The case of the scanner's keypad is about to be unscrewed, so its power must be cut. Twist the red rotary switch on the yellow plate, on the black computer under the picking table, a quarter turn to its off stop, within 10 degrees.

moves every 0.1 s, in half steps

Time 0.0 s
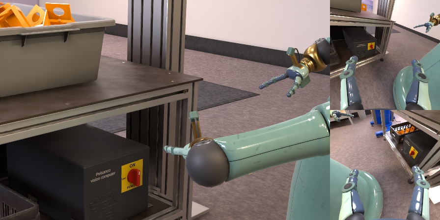C517 R570578565425548455450504587083t500451596i500549597e645526550 L517582473494520598598485509083t500550596i500451597e577548435

L502498500
R502504500 L502504500
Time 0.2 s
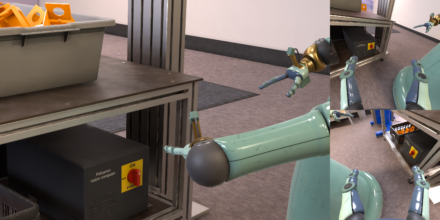C517 R570578565425548455450504587083t500451596i500549597e645526550 L517582473494520598598485509083t500550596i500451597e577548435

R502518500e498514502 L502520502e499522508
R502534502e496528503 L502536502e500542512
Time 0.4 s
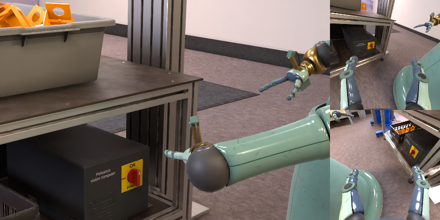C517 R570581565425549455450504587083t500450596i500549597e644527550 L517585473494519598598485509083t500550596i500451597e577550436

R502548502500500498500e492538501 L502550500500500498500e498552511
R502550500e492540499 L500550500e497548507
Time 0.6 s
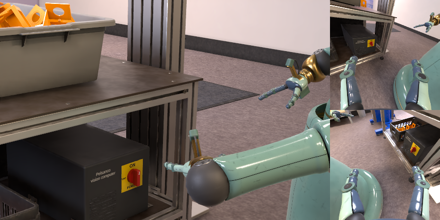C517 R571587565426549455450505587083t500450596i500549597e644531550 L517591473494520598598484509083t500550596i500451597e577555437

R500546500e492540499 L500546502e497548507
R500540500e494536499 L500538500e501546504
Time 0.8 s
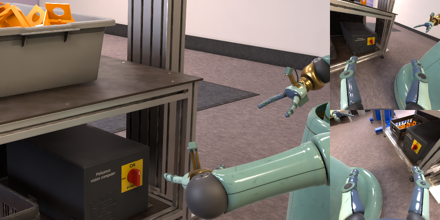C517 R570590565426549455450505587083t500450596i500549597e643535550 L517595473494520598598484509083t500550596i500451597e577560438

R500538500e493536497 L500536500e502546502
R500532500500500502500e495532497 L500530500500500502500e504546499
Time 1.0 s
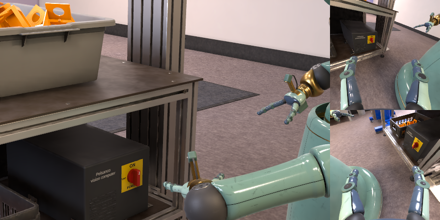C517 R570596565426549455450505587083t500450596i500549597e642539550 L517600473494520598598484509083t500550596i500451597e577565438

R500518500e498522498 Le506534499
R500504500500500502500
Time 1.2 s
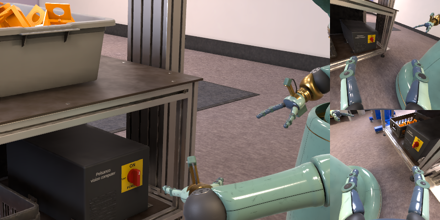C517 R570597565425549455450504587083t500450596i500549597e642542549 L517601473494519598598485509083t500550596i500451597e578569438

hold
hold
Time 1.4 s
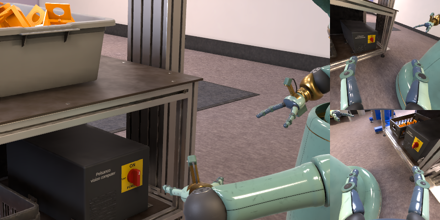C517 R570597565425548455450504587083t500450596i500549597e642542549 L517600473494519598598485509083t500550596i500451597e578570438

L500500500
E500471
hold
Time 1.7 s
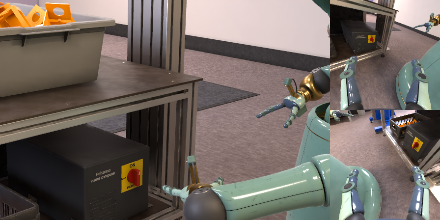C517 R570597565425548455450504587083t500450596i500549597e642542549 L517600473494519598598485509083t500550596i500451597e578570438

hold
hold
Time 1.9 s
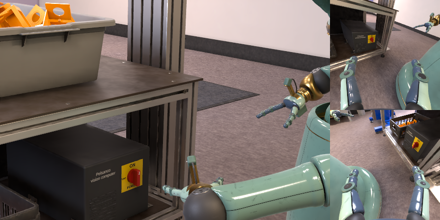C517 R570597565425548455450504587083t500450596i500549597e642542549 L517600473494519598598485509083t500550596i500451597e578570438

hold
hold
hold
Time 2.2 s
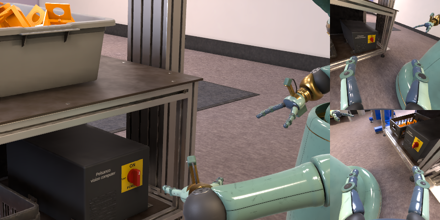C517 R570597565425548455450504587083t500450596i500549597e642542549 L517601473494519598598485509083t500550596i500451597e578570438

Re506488519
Re511472547
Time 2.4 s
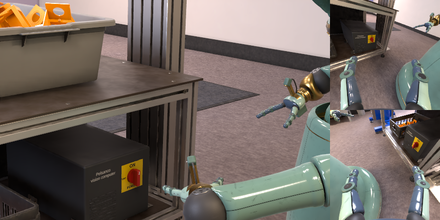C517 R570597565425548455450504587083t500450596i500549597e642541551 L517601473494519598598485509083t500550596i500451597e578570438

Re511464559
Re505464562
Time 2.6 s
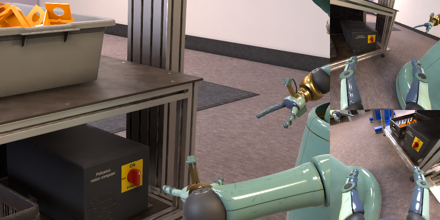C517 R570597565425548455450504587083t500450596i500549597e644537557 L517601473494519598598485509083t500550596i500451597e578570438

R496502501502500500500e497472562
R484510499506500497500
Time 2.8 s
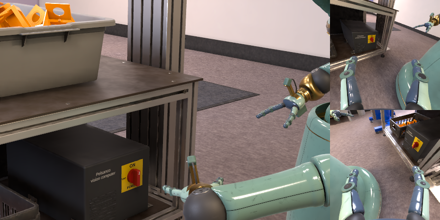C517 R570597565425549455450504587083t500450596i500549597e644534563 L517601473494519598598485509083t500550596i500451597e578570438

R465522498513502494500
R440536497523502490500
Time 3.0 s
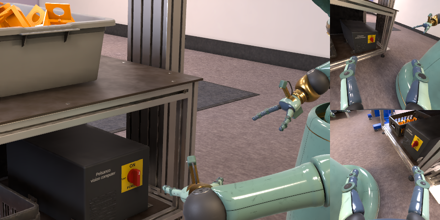C517 R566600565426552458451501587083t500450596i500549597e642535567 L517601473494519598598485509083t500550596i500451597e578570438

R430542495526502487500
R440536497523502490500
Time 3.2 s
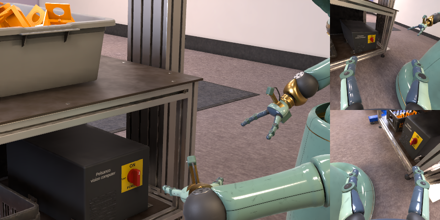C517 R559604564429560463451495587083t500450596i500549597e637538574 L517601473494520598598485509083t500550596i500451597e578570438

R453524497517500495500e443508576
R459520497515500495500e467528518
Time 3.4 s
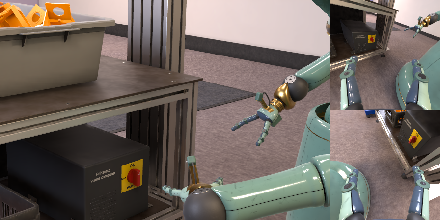C517 R553607564430564467451490587083t500450596i500549597e631539582 L517601473494520598598485509083t500550596i500451597e578570438

R457524498515502493500e487560454
R443538498522504488500
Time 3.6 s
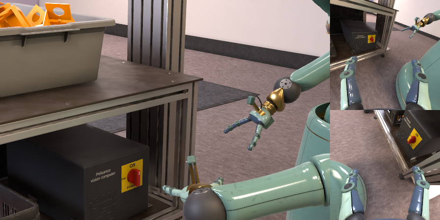C517 R549610564431567471451487586083t500450596i500549597e630544578 L517601473494520598598485509083t500550596i500451597e578569438

R424548496530502484500
R416552495532502484500
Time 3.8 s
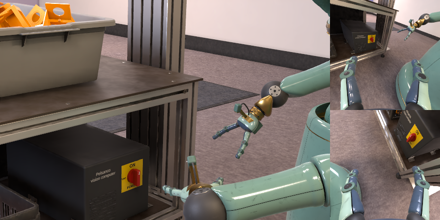C517 R541615563435573479451481585083t500450596i500549597e625555568 L517601473494519598598485509083t500550596i500451597e578570438

R416552495532502484500
R415552493532502486500e409562458
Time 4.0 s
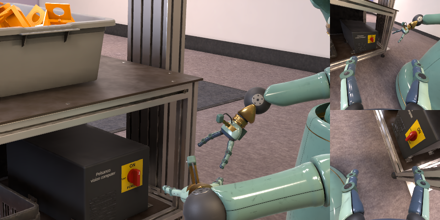C517 R534619563438577486451476583083t500450596i500549597e616564561 L517601473494520598598485509083t500550596i500451597e578570438

R415552493532502486500e403548483
R416552495534502486500e395536495
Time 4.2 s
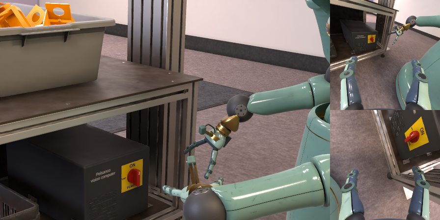C517 R523627563443582498449467580083t500450596i500549597e606569559 L517601473494520598598485509083t500550596i500451597e578570438

R418548495532502486500e393526493
R428542497528502487500e401518490
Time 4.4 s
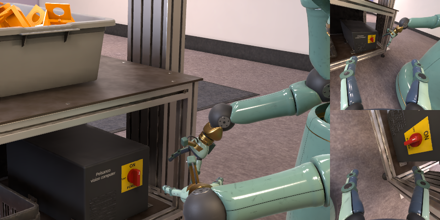C517 R514632562448585508448461576083t500450596i500549597e595572559 L517601473494520598598485509083t500550596i500451597e578569438

R440534497523502490500e416512483
R457524498517502493500
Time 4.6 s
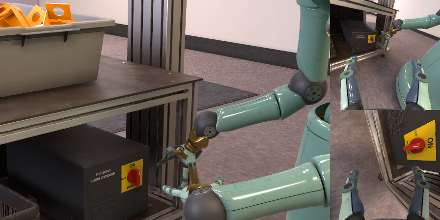C517 R507636562451586516447457573083t500450596i500549597e586574557 L517601473494519598598485509083t500550596i500451597e578570438

R473514497511500496500
R487506498
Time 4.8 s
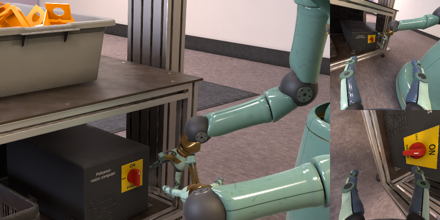C517 R504638562453586520446454571083t500450596i500549597e581574555 L517601473494519598598485509083t500550596i500451597e578570438

hold
hold
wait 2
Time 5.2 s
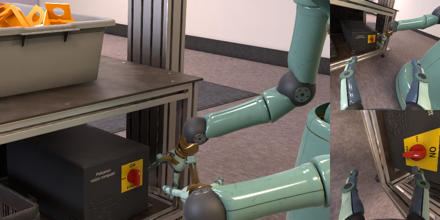C517 R503638562453586520446454571083t500450596i500549597e580574555 L517601473494519598598485509083t500550596i500451597e578570438

hold
R502498502
hold
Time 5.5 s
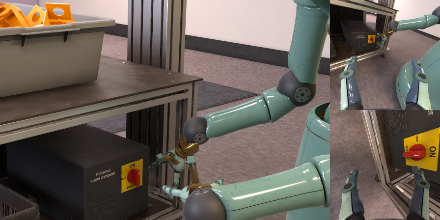C517 R504638562453586520446454571083t500450596i500549597e581574555 L517601473494519598598485509083t500550596i500451597e578570438

hold
hold
R496502509504494497500
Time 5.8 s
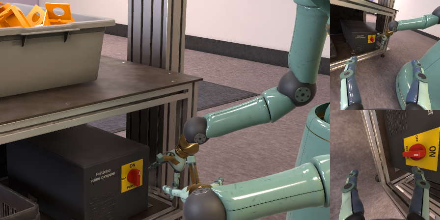C517 R504638562453586520446454571083t500450596i500549597e581574555 L517601473494519598598485509083t500550596i500451597e578570438

R491508516509488492500
R486512521511486492500
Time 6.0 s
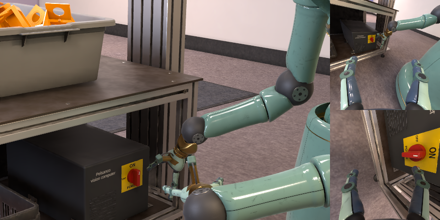C517 R503639564454587521442453567083t500450596i500549597e579574556 L517601473494519598598485509083t500550596i500451597e578570438

R486512523511486494500
R490508520511486494500
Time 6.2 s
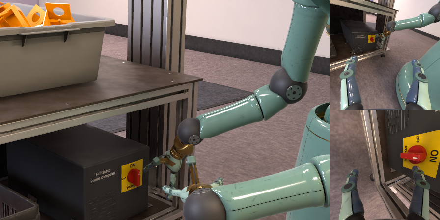C517 R501641566455587522438452562083t500450596i500549597e576573558 L517601473494519598598485509083t500550596i500451597e578570438

R493506516511486492500
R492502503507492495500
